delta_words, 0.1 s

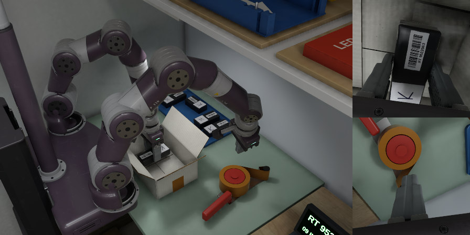R 173 824 869, 0 95 30, -43 -27 86, 0. L -129 977 1019, -1 100 0, -56 0 83, 52. Base. Camera 1027, -3 62 78, 100 4 0

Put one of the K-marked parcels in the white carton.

R right 0 L left 1 down 17 tipaway 0 open 15 B500500500
